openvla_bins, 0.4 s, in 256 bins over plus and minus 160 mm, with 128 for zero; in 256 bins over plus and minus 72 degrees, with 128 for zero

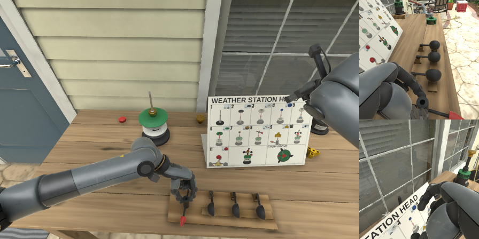R 367 -69 536, -30 26 92, 91 -22 36, 25, tips 17 18 108, 26 74 109, 6 44 75, -13 40 67. L 20 262 563, 13 96 23, -92 21 -34, 5, tips 15 -32 123, 25 -61 124, 6 -44 69, -13 -40 61. Base. Head 5 44. Camera 1403, 0 -72 -69

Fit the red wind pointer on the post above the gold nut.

128 128 128 128 128 128 66 128 128 128 128 128 128 128 128 128 128 128 128 128 122 122 128 128 128 0 128 128 128 128 128 128 128 128 126 128 128 127 128 128 128 128 128
